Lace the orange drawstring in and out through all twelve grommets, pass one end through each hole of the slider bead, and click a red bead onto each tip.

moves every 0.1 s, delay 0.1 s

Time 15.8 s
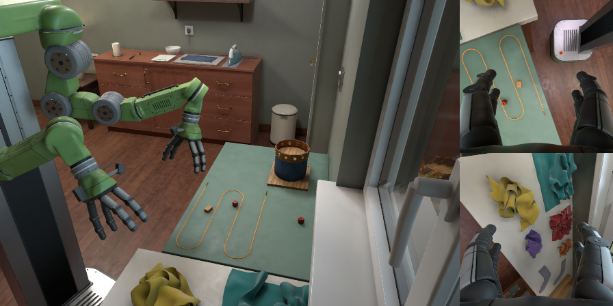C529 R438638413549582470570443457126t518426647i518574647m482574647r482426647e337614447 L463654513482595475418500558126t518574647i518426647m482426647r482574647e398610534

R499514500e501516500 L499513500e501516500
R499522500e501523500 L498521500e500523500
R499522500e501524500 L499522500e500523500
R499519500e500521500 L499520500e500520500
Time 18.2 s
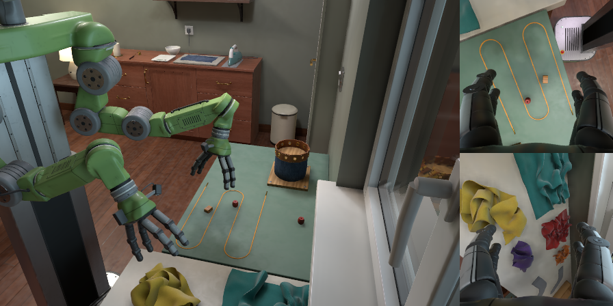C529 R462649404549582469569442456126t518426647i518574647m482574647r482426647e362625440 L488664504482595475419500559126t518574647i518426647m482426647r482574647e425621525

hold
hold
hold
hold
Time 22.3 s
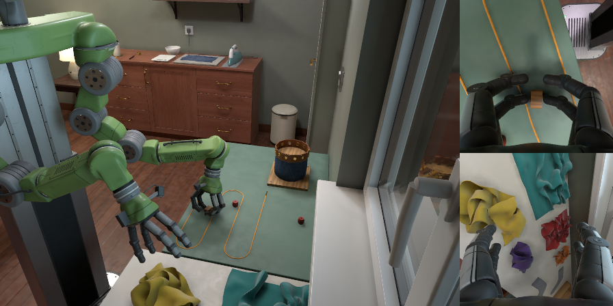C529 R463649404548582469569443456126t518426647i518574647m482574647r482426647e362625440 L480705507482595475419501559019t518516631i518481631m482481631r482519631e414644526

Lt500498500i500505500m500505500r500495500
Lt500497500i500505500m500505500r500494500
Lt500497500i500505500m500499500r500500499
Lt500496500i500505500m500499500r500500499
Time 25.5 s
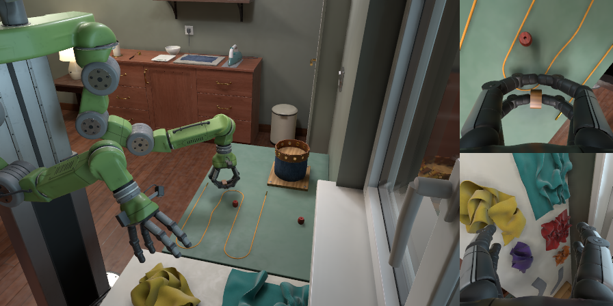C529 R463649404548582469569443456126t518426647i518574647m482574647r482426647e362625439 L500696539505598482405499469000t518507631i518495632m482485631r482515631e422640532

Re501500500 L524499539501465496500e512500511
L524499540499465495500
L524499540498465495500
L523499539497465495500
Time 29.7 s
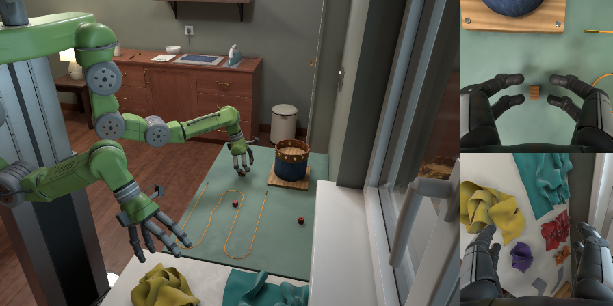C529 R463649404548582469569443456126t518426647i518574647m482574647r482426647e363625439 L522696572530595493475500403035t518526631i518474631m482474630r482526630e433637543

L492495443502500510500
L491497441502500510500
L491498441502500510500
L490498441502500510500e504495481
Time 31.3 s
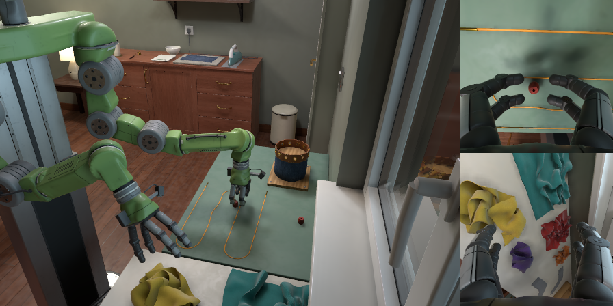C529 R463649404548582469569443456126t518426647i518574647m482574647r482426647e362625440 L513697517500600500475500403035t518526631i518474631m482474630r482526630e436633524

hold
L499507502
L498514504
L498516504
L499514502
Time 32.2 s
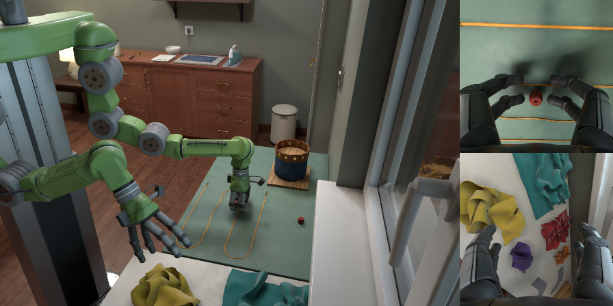C529 R463649404548582469569443456126t518426647i518574647m482574647r482426647e362625440 L513705518500600500475500403035t518526631i518474631m482474630r482526630e436635524

hold
hold
Lt500496500i500503500m500502500r500497500
Lt500490500i500509500m500508500r500492500
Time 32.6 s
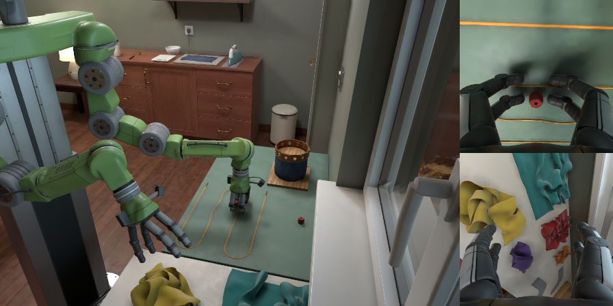C529 R463649404548582469569443456126t518426647i518574647m482574647r482426647e362625440 L513706518500600500475500403035t518526631i518474631m482474630r482526630e436636524

Lt500489500i500511500m500512500r500489500
Lt500497498i500506497m500506498r500494498
Lt500504500i500501500m500501500r500499500
Lt500501500i500502500m500499500
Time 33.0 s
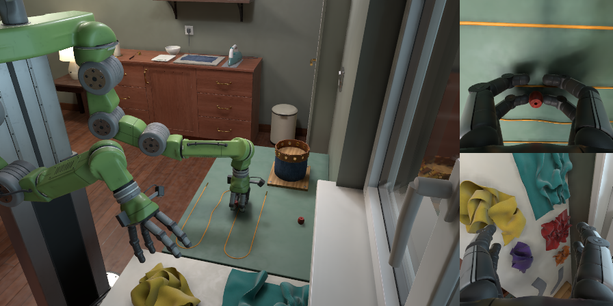C529 R463649404548582469569443456126t518426647i518574647m482574647r482426647e362625440 L513706518500600500475500403016t518516630i518483630m482482630r482517630e436636524

Lm500499501
Lt500495500
Lt500495498i500507497m500508497r500492497
Lt500489494i500517490m500519490r500481490
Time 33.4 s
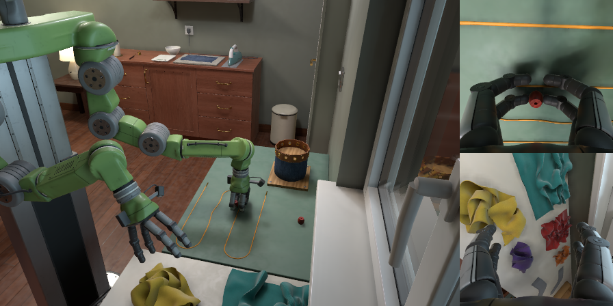C529 R463649404548582469569443456126t518426647i518574647m482574647r482426647e362625440 L513706518500600500475500403016t518517630i518485630m482481630r482518630e436636524

Lt500501500i500501500m500501500r500499500
Lt500501501i500499501m500504499r500496499
Li500496503m500505498r500495498
Lt500499500i500501500
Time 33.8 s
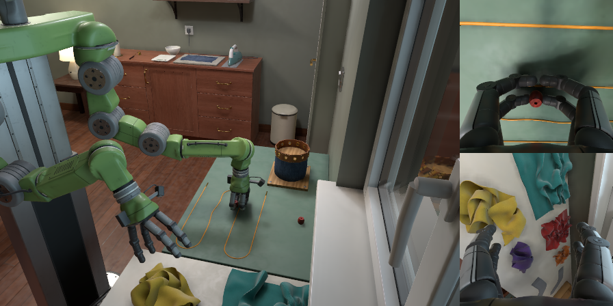C529 R463649404548582469569443456126t518426647i518574647m482574647r482426647e362625440 L513706518500600500475500403005t518513629i518492628m482483630r482516630e436636524

Lt500501502i500495503m500503501r500498501
Lr500497501
Lm500504501
Lt500501500
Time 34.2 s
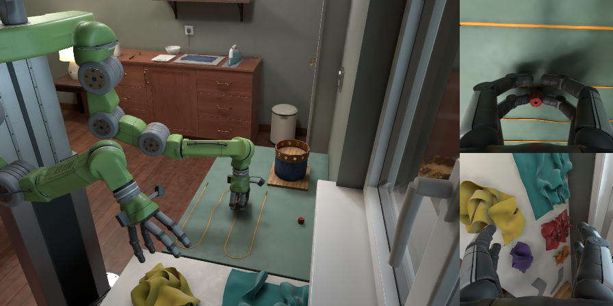C529 R463649404548582469569443456126t518426647i518574647m482574647r482426647e362625440 L513705518500600500475500403010t518514631i518488630m482483631r482516631e436635524

Li500499500m500505500r500496500
L499501500
L499495500m500505499r500495499
L498488501
L498480507m500506498
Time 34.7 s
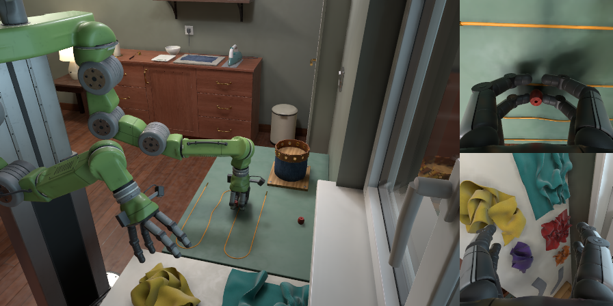C529 R463649404548582469569443456126t518426647i518574647m482574647r482426647e362625440 L513705518500600500475500403013t518514631i518486631m482484632r482516632e436635524

L496477516m500506497r500494497
L493483532
L491493548m500506496
L489499557m500507496r500493496
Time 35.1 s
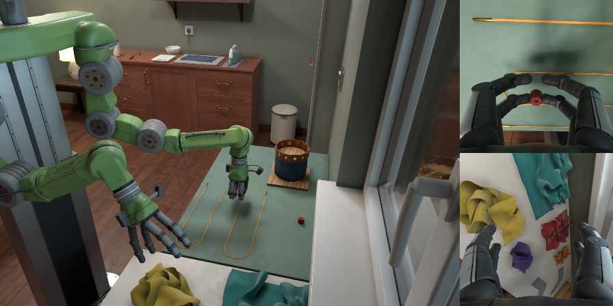C529 R463649404548582469569443456126t518426647i518574647m482574647r482426647e362625440 L511697527500600500475500403013t518514631i518486631m482484632r482516632e434633526

L489499560
L489499560m500507496
L489499560m500508495r500492495
L488499560
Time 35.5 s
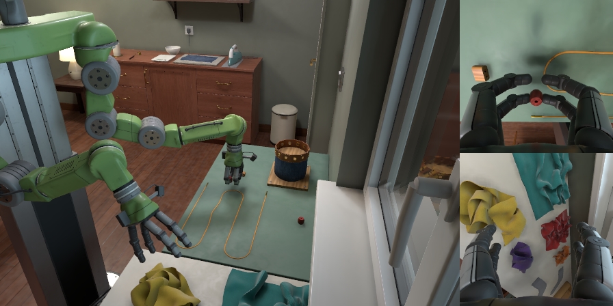C529 R463649404548582469569443456126t518426647i518574647m482574647r482426647e362625440 L507697552500600499475499403013t518514631i518486631m482484632r482516632e432634534

L488499559e503502520
Re502502500 L489499558r500491495e504503521
L489499555m500509495
L491502546r500491494
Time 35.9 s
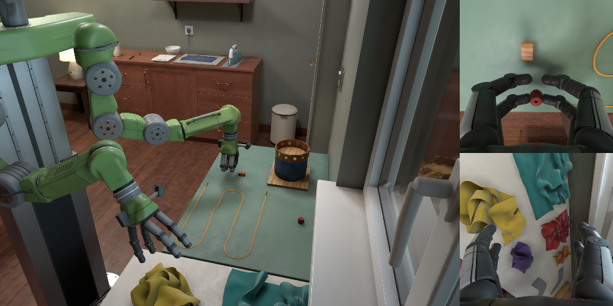C529 R463649404548582469569443456126t518426647i518574647m482574647r482426647e363626439 L503697576500600499475499403013t518514631i518486631m482484631r482516631e433635542

L493507534m500510494r500490494
L496513518
L497517506
L499517499r500489494
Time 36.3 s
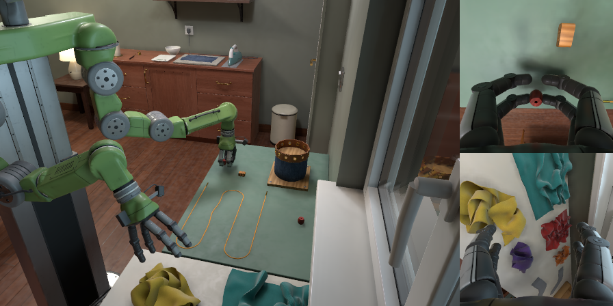C529 R463649404548582469569443456126t518426647i518574647m482574647r482426647e363625439 L501700588500600499475499403013t518514631i518486631m482484631r482516631e435635549

L499512499m500511494
L499506499r500488494
hold
Lm500512494r500487494
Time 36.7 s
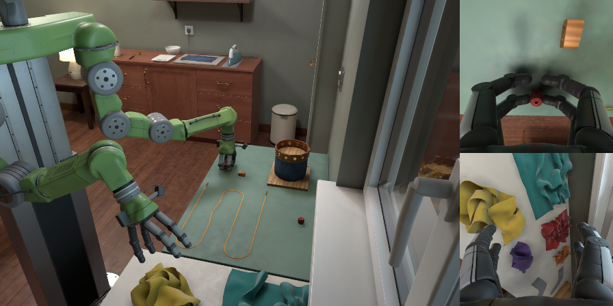C529 R463649404548582469569443456126t518426647i518574647m482574647r482426647e363625439 L501705588500600500475500403013t518514631i518486631m482484631r482517631e435636549

hold
Lt500503500i500496500m500508494r500490494
Lt500509500i500491500m500502495r500496495
Lt500511501i500489500m500498496r500501496
Lm500497497r500503497
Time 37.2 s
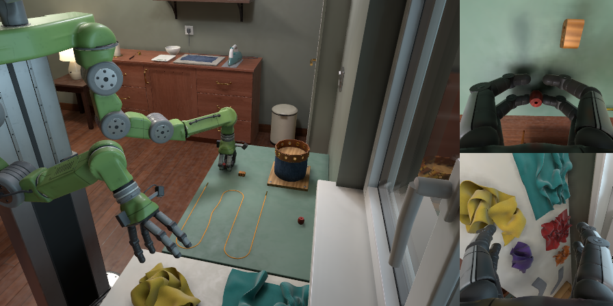C529 R463649404548582469569443456126t518426647i518574647m482574647r482426647e363625439 L501706588500600500475500403019t518518631i518482631m482483629r482516629e435636548

Lt500504500m500496499r500504499
Lm500494502r500507502
Lm500494503r500507503
Lm500495503r500506503
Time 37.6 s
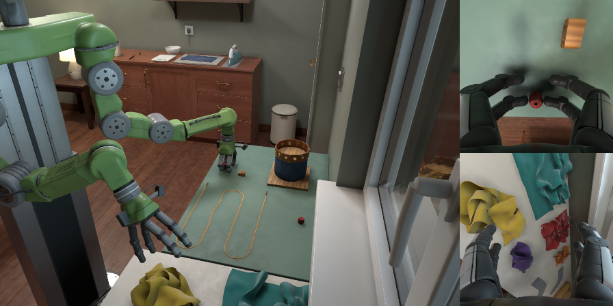C529 R463649404548582469569443456126t518426647i518574647m482574647r482426647e363625439 L501706588500600500475500403035t518526631i518474631m482479627r482520627e435636548

Lm500497502r500503502
hold
hold
hold
L499488500
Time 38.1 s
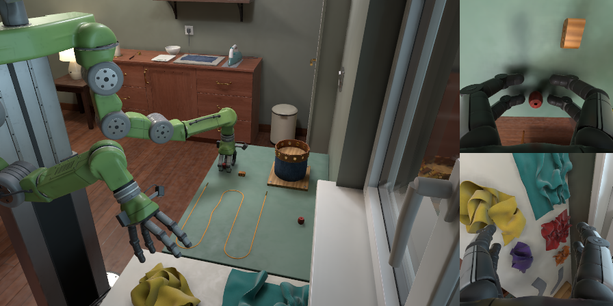C529 R463649404548582469569443456126t518426647i518574647m482574647r482426647e363625439 L501706588500600500475500403036t518526631i518474631m482474630r482526630e435636548

L499477499
L502469495500500498500
L507468487499500497500
L519476472498500493500
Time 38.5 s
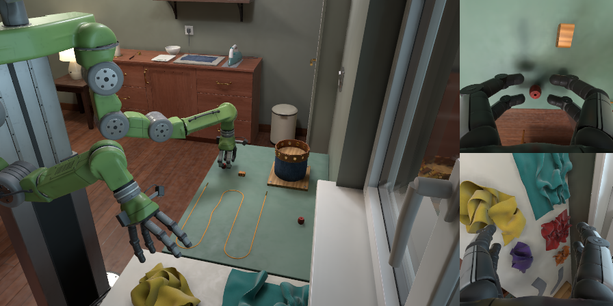C529 R463649404548582469569443456126t518426647i518574647m482574647r482426647e363625439 L501699588501600500475500403036t518526631i518474631m482474630r482526630e434634548

L530488458497500490500
L535496449496500489500
L537495448496500488500
L537495448496500487500
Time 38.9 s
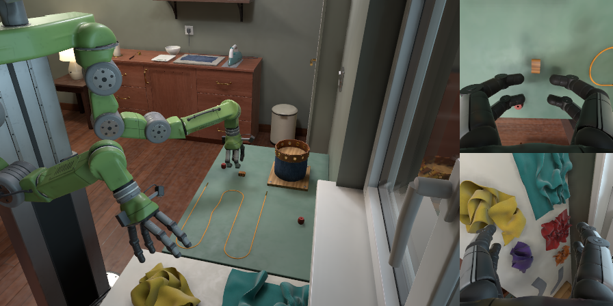C529 R463649404548582469569443456126t518426647i518574647m482574647r482426647e363625439 L512692572513599497475500403036t518526631i518474631m482474630r482526630e434633542

Re500499500 L537495448496500487500e502509485
L536495448497500487500
L536496448497500487500
L536496448496500486500
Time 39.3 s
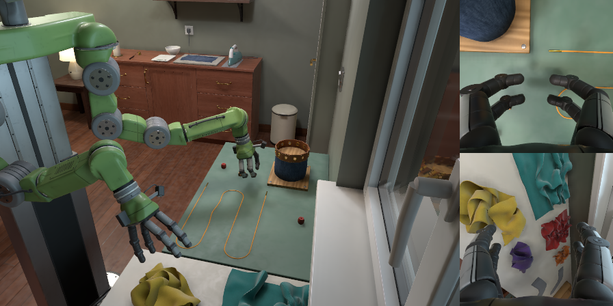C529 R463649404548582469569443456126t518426647i518574647m482574647r482426647e363625439 L526691554527596493475500403036t518526631i518474631m482474630r482526630e435636536

L537496448496500486500
L537495448496500486500
L537496448496500486500
L536496448496500486500
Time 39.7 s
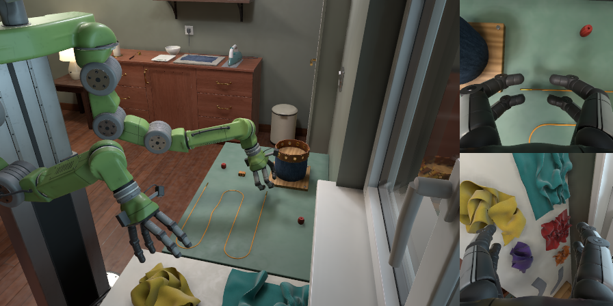C529 R463649404548582469569443456126t518426647i518574647m482574647r482426647e362625440 L542689532544589489475500403036t518526631i518474631m482474630r482526630e439637530

L537495448497500486500
L537495448497500486500
L536496449496500485500
L531499455497500486500
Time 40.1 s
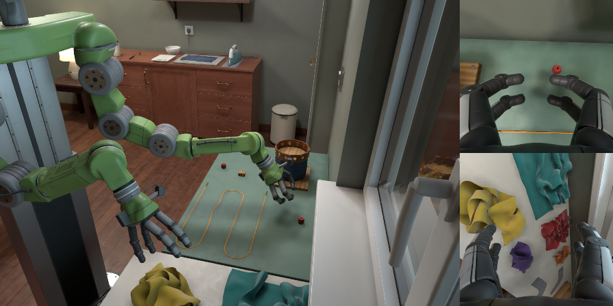C529 R463649404548582469569443456126t518426647i518574647m482574647r482426647e362625440 L561688508561578484475500403036t518526631i518474631m482474630r482526630e445637523

L526502463497500489500
L515509478498500493500
L506514491
L499512499
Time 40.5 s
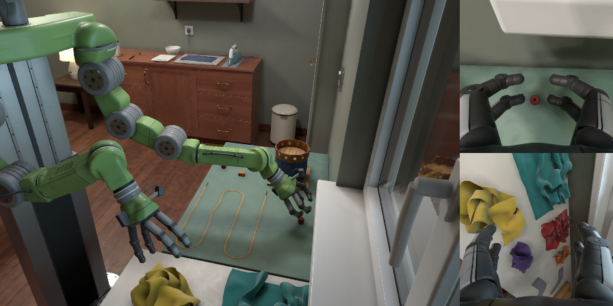C529 R463649404548582469569443456126t518426647i518574647m482574647r482426647e362625440 L572688493571568482475499403036t518526631i518474631m482474630r482526630e452635517

L499504500
L499501501500500499500
L499499500
hold
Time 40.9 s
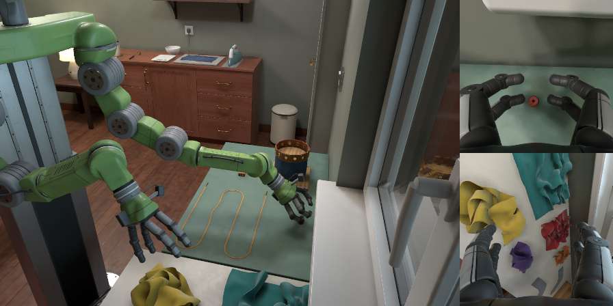C529 R463649404548582469569443456126t518426647i518574647m482574647r482426647e362625440 L572692492572567481475500403036t518526631i518474631m482474630r482526630e452636517

hold
L499499500
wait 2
L499506502
L500513504
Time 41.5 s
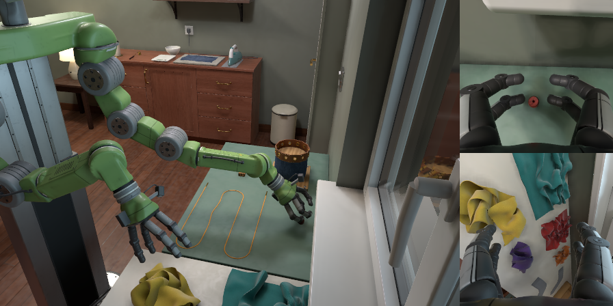C529 R463649404548582469569443456126t518426647i518574647m482574647r482426647e362625440 L572692492572567481475500403036t518526631i518474631m482474630r482526630e452636517

L500516504
L499513502
L498512501
L498511500
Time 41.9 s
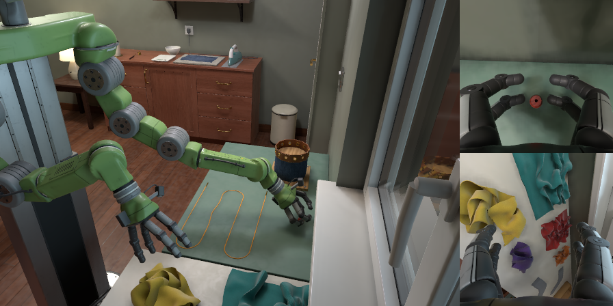C529 R463649404548582469569443456126t518426647i518574647m482574647r482426647e362625440 L573698494572567481475500403036t518526631i518474631m482474630r482526630e454636518

hold
hold
L499499500
hold
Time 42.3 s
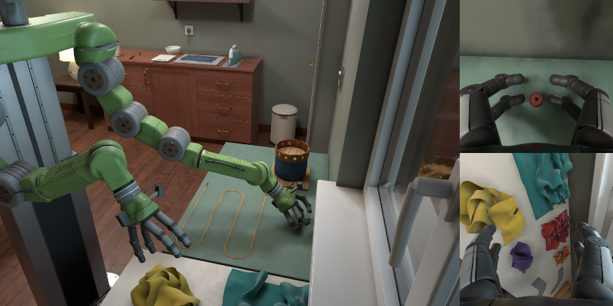C529 R463649404548582469569443456126t518426647i518574647m482574647r482426647e362625440 L573701494572567481475500403036t518526631i518474631m482474630r482526630e454636517

hold
Lt500496500i500503500m500502500r500497500
Lt500490500i500509500m500508500r500492500
Lt500496500i500503500m500503500r500497500
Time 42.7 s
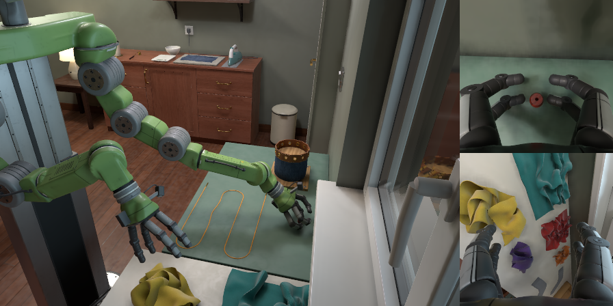C529 R463649404548582469569443456126t518426647i518574647m482574647r482426647e362625440 L573702494572567482475500403035t518525631i518475631m482475630r482525630e455636517

Lt500496498i500508497m500508497r500493497
Lt500502500i500502500m500502500r500498500
Lt500499500i500505500m500504501r500496501
Lt500498501m500503502r500497502
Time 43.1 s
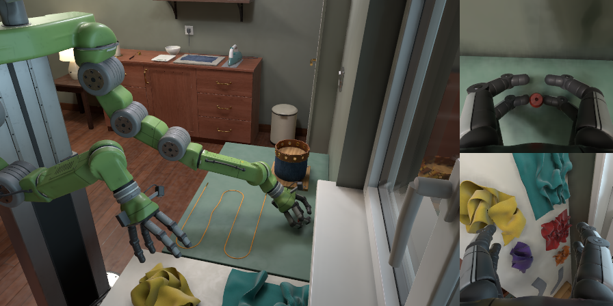C529 R463649404548582469569443456126t518426647i518574647m482574647r482426647e362625440 L573701494572567481475500403022t518520630i518482630m482482629r482519629e455636517

Lt500496500i500503501m500504501r500496501
Lt500496500m500499500r500501500
Lt500496497i500508496m500509495r500491495
Lt500490493i500517489m500519488r500481488
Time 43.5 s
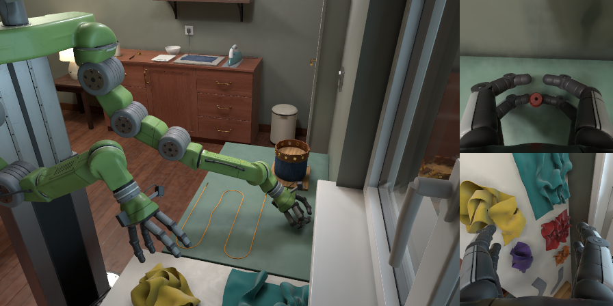C529 R463649404548582469569443456126t518426647i518574647m482574647r482426647e362625440 L573701494572567482475500403014t518516631i518485631m482483631r482517631e455636517

Lt500489492i500520486m500522486r500478486
Lt500493496i500511493m500519488r500480488
Lt500505505i500489507m500502501r500498501
hold
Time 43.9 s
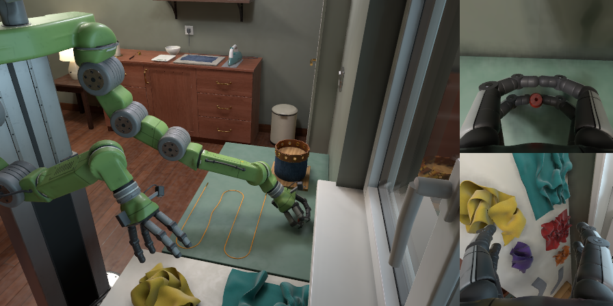C529 R463649404548582469569443456126t518426647i518574647m482574647r482426647e362625440 L573701494572567482475500403000t518509626i518496624m482484630r482516630e455636517

Lr500497501
Lm500503500r500497500
hold
Lm500504499r500496499
L499499500
L499493500
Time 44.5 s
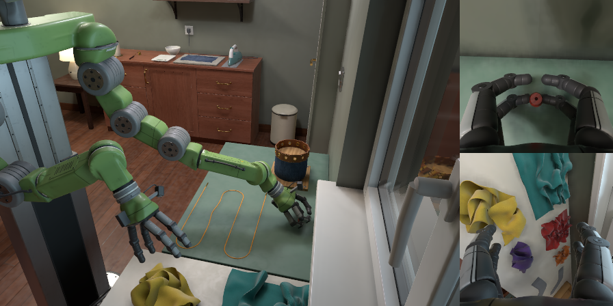C529 R463649404548582469569443456126t518426647i518574647m482574647r482426647e362625440 L573701494572567482475500403013t518514630i518486631m482484631r482516632e455636517

L498486500500501500500m500505498r500495498
L495479504501502500500m500505498
L488476511501504501500
L475483524501508502500r500495497
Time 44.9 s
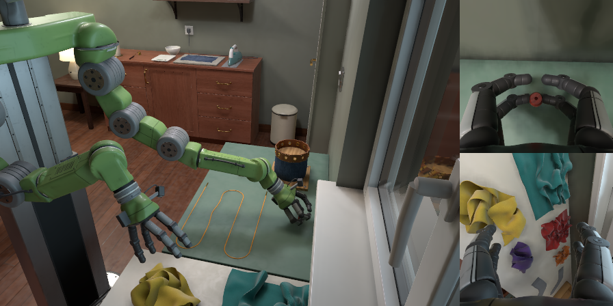C529 R463649404548582469569443456126t518426647i518574647m482574647r482426647e362625440 L572697494572567481474500403013t518514630i518486631m482484632r482516632e453637518

L464492534501513503500m500506497r500494497
L457499541502516503500
L456499542501517503500r500494497
L455500543501517503500m500507496r500494496
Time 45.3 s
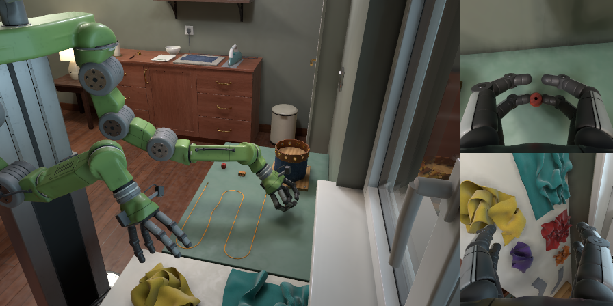C529 R463649404548582469569443456126t518426647i518574647m482574647r482426647e362625440 L559692506566570472460501409013t518514630i518486631m482484632r482516632e441642526

L456499543501517503500r500493496
L456500543501517502500
L456500543500517501500m500507496e484505516
L455500543499517501500m500508496r500492496e487504516
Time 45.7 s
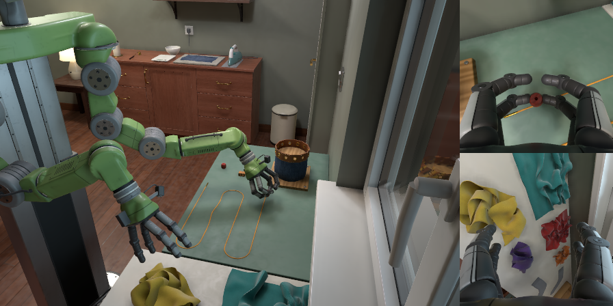C529 R463649404548582469569443456126t518426647i518574647m482574647r482426647e362625440 L543692521557572460442501419013t518514630i518486631m482484631r482516631e431644533

L455499543499517501500
L455499543499517501500
L455501543498517500500r500491495
L455500543498517500500m500509496
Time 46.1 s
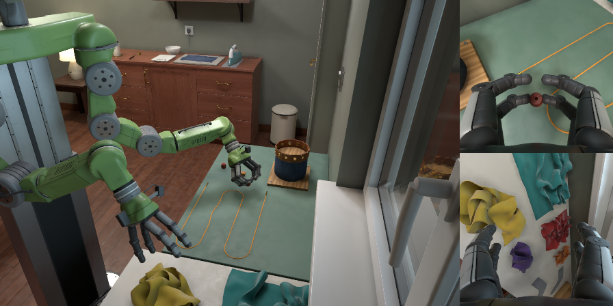C529 R463649404548582469569443456126t518426647i518574647m482574647r482426647e363626439 L525692538546572448425500434013t518514630i518486631m482484631r482516631e426645540

L456499543498517499500
L457500542497516499500m500509495r500490495
L459501539497515499500
L465504532497513499500m500510495
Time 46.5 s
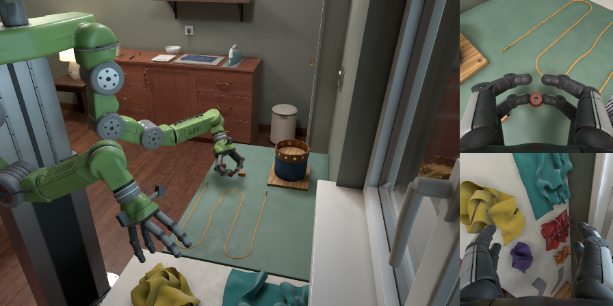C529 R463649404548582469569443456126t518426647i518574647m482574647r482426647e363626439 L505693557532569436411500455013t518514630i518486631m482484631r482516631e425642548

L474507524498510499500
L485514514499506500500r500489494
L494518505
L498517500500501501500m500511494
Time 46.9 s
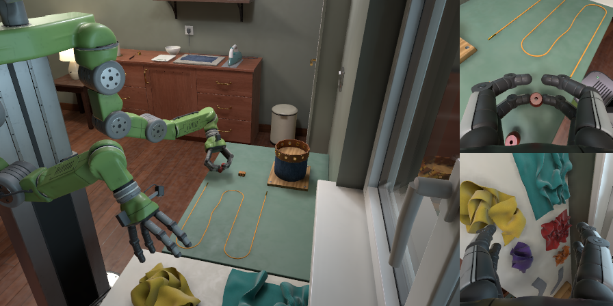C529 R463649404548582469569443456126t518426647i518574647m482574647r482426647e363626439 L494695567525567430405501467013t518514630i518486631m482484631r482516631e427640556

L499512499r500488494
hold
Lr500488493
L498501500m500512494
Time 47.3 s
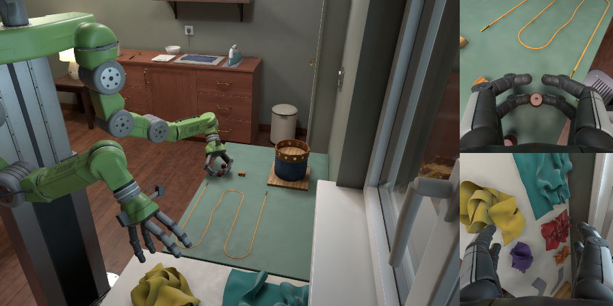C529 R463649404548582469569443456126t518426647i518574647m482574647r482426647e363626439 L494701568523567429405500469013t518514630i518486631m482484631r482516631e428641557

Lr500487493
Lt500503500i500497500m500509495r500490494
Lt500509500i500491500m500502495r500497494
Lt500511501i500489500m500498496r500501495
Lm500496497r500503496
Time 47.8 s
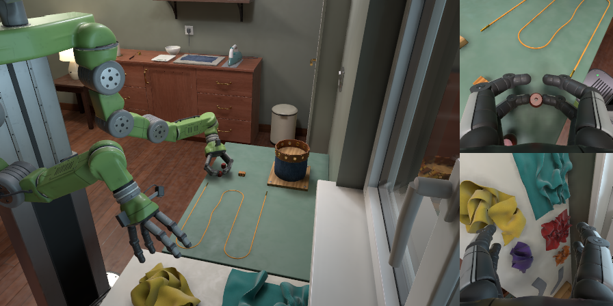C529 R463649404548582469569443456126t518426647i518574647m482574647r482426647e363626439 L493701568523567429405500469019t518518631i518483631m482484630r482516630e428641557

Lt500504500m500495499r500505498
Lm500494501r500506501
Lm500494503r500507504
Lm500495503
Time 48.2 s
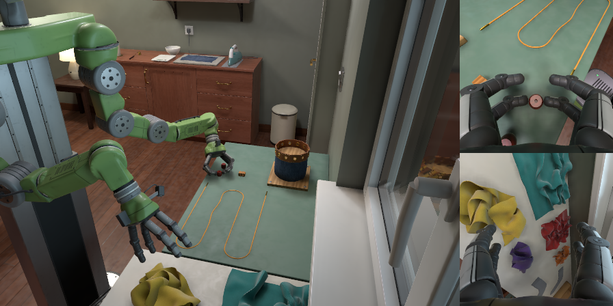C529 R463649404548582469569443456126t518426647i518574647m482574647r482426647e363626439 L493702568523567429405500469035t518526631i518474631m482479627r482520626e428641557

hold
Lr500502501
hold
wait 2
R498501498501500501500 L499489499t500496500i500503500m500502501r500498501
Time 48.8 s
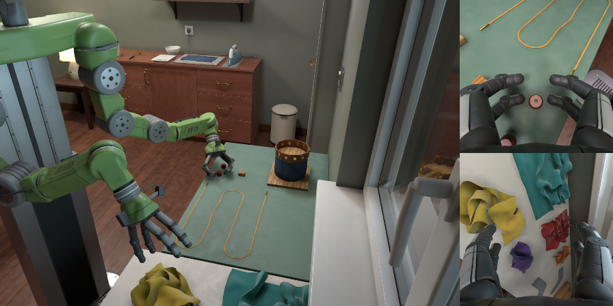C529 R463649404548582469569443456126t518426647i518574647m482574647r482426647e363626439 L493702568523567429405500469036t518526631i518474631m482474630r482526630e428641557

R497502497501500502500 L499478499t500494500i500505500m500504501r500495501
R497502496502500502500e505501498 L500469496501502498500i500505500m500505500r500495500e497493494
R496502496502500502500e506503497 L501466489503505496500t500497500i500505500m500505500r500495500e496494490
R496502496502500503500e506503497 L505472474507512490500i500505500m500505500r500495500e493500480
